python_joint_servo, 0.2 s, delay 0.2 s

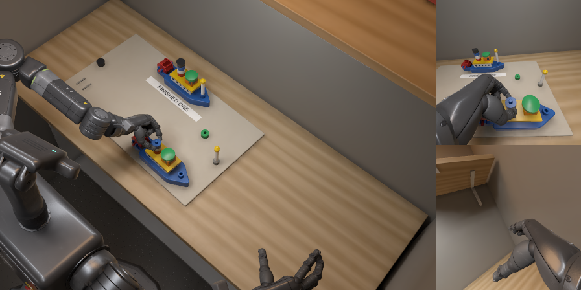R joints 17 52 67 134 66 -91 70, 327 -473 405, 86 38 -33, 49 -80 34, 96, tips 15 -12 123, 21 106 124, 4 106 125, -13 107 122, -28 104 102. L joints 108 48 -110 134 39 -61 129, 446 79 119, 15 -52 -84, -97 -26 -1, 14, tips 16 -26 124, 15 -64 125, 7 -45 63, -10 -43 56, -22 -42 51. Torso joints 245. Base. Camera -60 -574 1405, 41 33 -85, 67 -74 3
right.servo_j([0.297, 0.909, 1.178, 2.339, 1.155, -1.590, 1.225])
right.gripper.move(0.096)
right.move_thumb(0.015, -0.012, 0.123)
right.move_index(0.021, 0.106, 0.124)
right.move_middle(0.004, 0.106, 0.125)
right.move_ring(-0.013, 0.107, 0.122)
right.move_little(-0.028, 0.104, 0.102)
left.servo_j([1.879, 0.846, -1.928, 2.331, 0.688, -1.069, 2.247])
left.gripper.move(0.014)
left.move_thumb(0.016, -0.026, 0.124)
left.move_index(0.015, -0.064, 0.125)
left.move_middle(0.007, -0.045, 0.063)
left.move_ring(-0.010, -0.043, 0.056)
left.move_little(-0.022, -0.042, 0.051)
torso.move(0.245)
base.move(0.000, 0.000, 0.000)

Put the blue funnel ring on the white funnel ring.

left.servo_j([1.890, 0.848, -1.922, 2.332, 0.705, -1.070, 2.239])
left.gripper.move(0.019)
left.move_thumb(0.015, -0.021, 0.124)
left.move_index(0.015, -0.066, 0.125)
left.move_ring(-0.010, -0.042, 0.056)
left.move_little(-0.021, -0.042, 0.052)
